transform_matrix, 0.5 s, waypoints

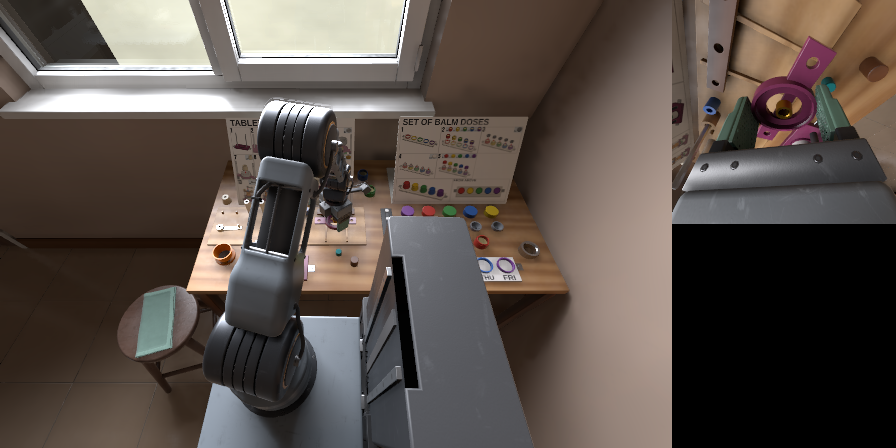R -46 -446 824, 0 0 -100, -60 80 0, 65. Base. Head -89 54. Camera -59 93 1547, 1 -58 -81, -100 -2 0
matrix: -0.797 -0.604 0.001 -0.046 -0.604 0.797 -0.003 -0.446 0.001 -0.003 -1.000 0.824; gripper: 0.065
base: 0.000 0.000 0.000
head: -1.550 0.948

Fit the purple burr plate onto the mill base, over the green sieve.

matrix: -0.797 -0.604 0.003 0.019 -0.604 0.797 0.001 -0.393 -0.002 -0.001 -1.000 0.907; gripper: 0.055
base: 0.000 0.000 0.001
